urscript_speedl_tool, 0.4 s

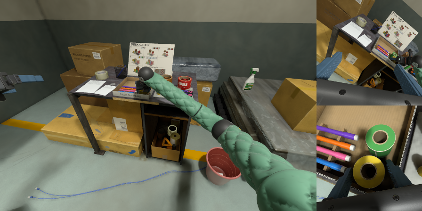R -105 444 788, -18 81 56, 95 0 32, 68. L -457 198 393, 8 38 92, 94 -33 5, 110. Base. Camera 486, 0 59 81, 100 0 0

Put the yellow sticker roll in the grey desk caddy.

speedl(in_tool([0.016, 0.000, -0.023, 0.00, 0.00, 0.00]), a=5) # right
rq_move(153) # right
speedl(in_tool([0.000, 0.000, 0.000, 0.00, 0.00, 0.00]), a=5) # left
rq_move(0) # left
set_base([0.000, 0.000, 0.000])
